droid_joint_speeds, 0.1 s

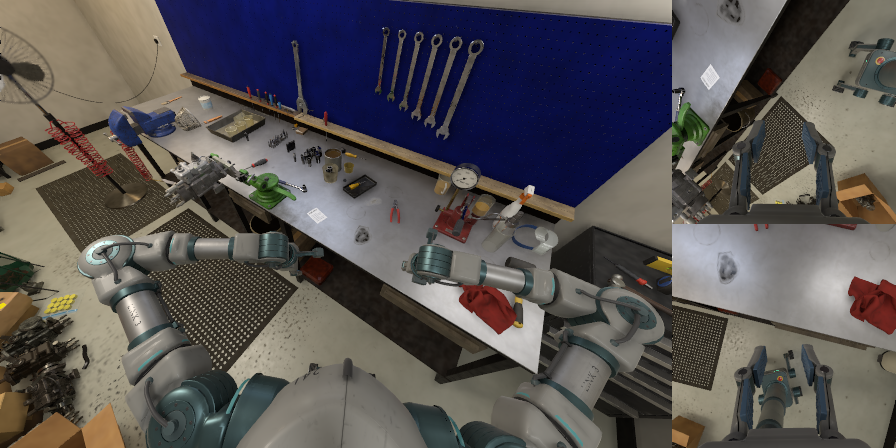R joints 99 50 -92 132 -108 90 93, 430 -180 310, 41 -8 -91, -19 -98 0, 45. L joints 106 57 -104 135 -104 76 1, 408 193 286, 35 -6 -94, -92 -19 -33, 48. Torso joints 564. Base. Head 8 50. Camera 62 13 942, 63 9 -77, 15 -99 0

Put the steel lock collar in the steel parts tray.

[0.00, 0.00, 0.00, 0.00, 0.00, 0.00, 0.00, 0.53, 0.00, 0.00, 0.00, 0.00, 0.00, 0.00, 0.00, 0.50, 0.000, 0.039, 0.270, 0.14, 0.00, 0.00]
